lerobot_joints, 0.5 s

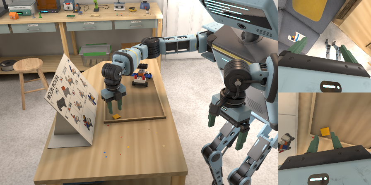R joints 113 31 -86 63 -94 89 -67, 644 -265 878, 0 1 -100, -99 -14 0, 41. L joints -16 134 56 99 120 -87 43, 497 283 1080, 0 0 -100, 0 -100 0, 110. Torso joints 390. Camera 1013 703 1628, -39 -75 -54, -88 47 -2
{"right_j1.pos": 112.9, "right_j2.pos": 31.3, "right_j3.pos": -86.2, "right_j4.pos": 62.6, "right_j5.pos": -94.0, "right_j6.pos": 88.7, "right_j7.pos": -67.0, "right_grip.pos": 37, "left_j1.pos": -16.3, "left_j2.pos": 134.1, "left_j3.pos": 56.0, "left_j4.pos": 98.8, "left_j5.pos": 119.7, "left_j6.pos": -87.4, "left_j7.pos": 43.0, "left_grip.pos": 100, "t1.pos": 389.7}

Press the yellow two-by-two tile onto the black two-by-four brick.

{"right_j1.pos": 111.4, "right_j2.pos": 31.4, "right_j3.pos": -86.6, "right_j4.pos": 61.9, "right_j5.pos": -94.6, "right_j6.pos": 87.4, "right_j7.pos": -67.1, "right_grip.pos": 37, "left_j1.pos": -16.4, "left_j2.pos": 134.1, "left_j3.pos": 56.0, "left_j4.pos": 98.8, "left_j5.pos": 119.7, "left_j6.pos": -87.4, "left_j7.pos": 43.0, "left_grip.pos": 100, "t1.pos": 389.7}
